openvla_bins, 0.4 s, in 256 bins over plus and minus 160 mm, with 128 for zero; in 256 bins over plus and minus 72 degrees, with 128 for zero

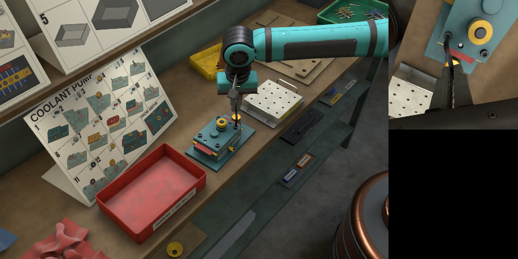R 124 -69 1235, 4 64 76, -100 4 2, 5. Camera 961, -1 -69 -72

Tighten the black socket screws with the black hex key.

128 128 129 128 128 128 0
